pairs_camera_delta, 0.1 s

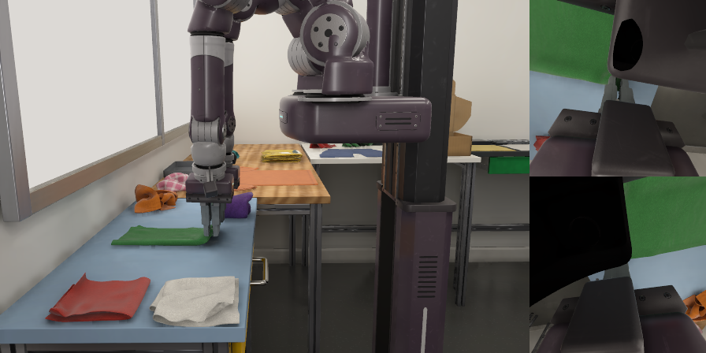R -111 96 1072, -2 99 17, -100 -3 6, 3. L -116 115 975, -1 93 37, 100 3 -4, 9. Base. Camera 1136, -1 -98 -19

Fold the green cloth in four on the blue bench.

R: position x=-3 y=-3 z=-1 rotation rx=-0.2 ry=+0.0 rz=+0.0 grip=+1 | L: position x=-3 y=-3 z=-1 grip=-2 | base forward=+0 left=+0 turn_left=+0.0
